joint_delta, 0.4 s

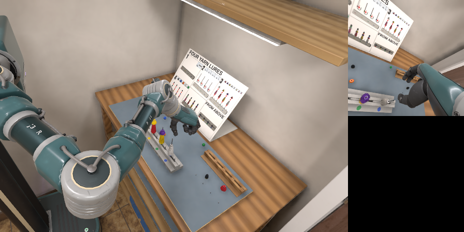R joints 70 62 -76 112 47 -71 63, 566 -240 184, 1 -1 -100, 99 -16 1, 39, tips 15 20 125, 24 73 126, 6 74 125, -10 40 66, -21 39 60. Torso joints 737. Camera 239 -706 750, 39 65 -66, 89 -44 10

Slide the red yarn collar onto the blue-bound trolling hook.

R482469505436450431622501t500500500i500500500m500500500r500500499l500500500
